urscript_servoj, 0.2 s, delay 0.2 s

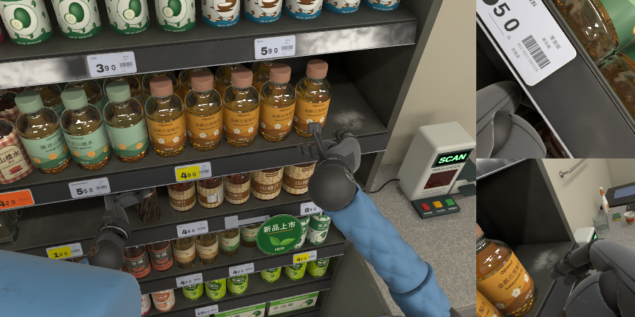R joints 4 66 28 139 -143 97 -57, 428 -478 291, 84 17 -52, 16 -98 -7, 67, tips 17 10 125, 28 91 126, 6 95 125, -17 96 121. L joints 30 -1 -54 95 -39 -50 152, 557 -108 133, 61 -79 0, -79 -61 11, 44, tips 17 -15 124, 26 -76 124, 6 -76 125, -15 -76 121. Torso joints 617. Camera -125 -166 858, 68 -17 -71, -23 -97 2
servoj([0.0647, 1.1603, 0.4947, 2.4186, -2.5003, 1.6913, -0.9916]) # right
rq_move(77) # right
set_thumb([0.017, 0.010, 0.125]) # right
set_index([0.028, 0.091, 0.126]) # right
set_middle([0.006, 0.095, 0.125]) # right
set_ring([-0.017, 0.096, 0.121]) # right
servoj([0.5269, -0.0100, -0.9352, 1.6582, -0.6893, -0.8794, 2.6596]) # left
rq_move(138) # left
set_thumb([0.017, -0.015, 0.124]) # left
set_index([0.026, -0.076, 0.124]) # left
set_middle([0.006, -0.076, 0.125]) # left
set_ring([-0.015, -0.076, 0.121]) # left
set_torso([0.617])

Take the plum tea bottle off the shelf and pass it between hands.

servoj([-0.2651, 0.7454, 0.7050, 2.4472, -2.5291, 1.2772, -1.3459]) # right
rq_move(45) # right
set_thumb([0.017, -0.001, 0.123]) # right
set_index([0.028, 0.094, 0.124]) # right
set_ring([-0.017, 0.095, 0.121]) # right
servoj([0.5249, -0.0217, -0.9304, 1.8008, -0.4634, -1.1123, 2.5105]) # left
rq_move(177) # left
set_thumb([0.021, -0.044, 0.117]) # left
set_index([0.025, -0.060, 0.121]) # left
set_middle([0.006, -0.066, 0.121]) # left
set_ring([-0.015, -0.073, 0.120]) # left
